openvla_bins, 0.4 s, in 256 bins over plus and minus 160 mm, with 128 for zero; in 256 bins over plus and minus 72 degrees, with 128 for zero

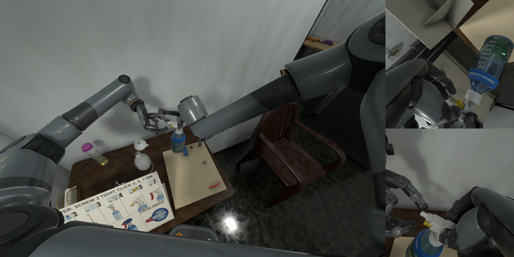R -58 -20 594, -25 61 75, 8 -76 65, 12, tips 18 32 124, 25 60 125, 6 61 124, -13 55 121. L -127 -19 597, 98 16 8, 15 -98 16, 20, tips 17 -28 124, 25 -65 125, 6 -65 125, -13 -40 67. Base. Head 6 49. Camera 803, 0 -66 -75

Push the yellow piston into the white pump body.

128 128 128 128 128 128 0 128 128 128 128 128 128 128 128 128 128 128 128 128 128 128 128 128 128 54 128 128 128 128 128 128 128 128 128 128 128 128 128 128 128 128 128
